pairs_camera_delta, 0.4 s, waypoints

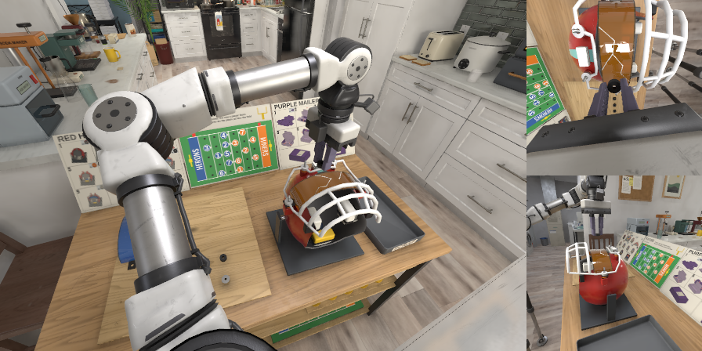R 144 -34 538, 0 73 69, 47 61 -64, 22. Base. Head -25 43. Camera 701, 0 -73 -68

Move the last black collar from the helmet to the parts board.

position x=-145 y=+39 z=-11 rotation rx=-0.3 ry=-9.6 rz=-8.4 grip=-22 | base forward=+0 left=+0 turn_left=+0.0 | head pan=-0.2 tilt=+0.0
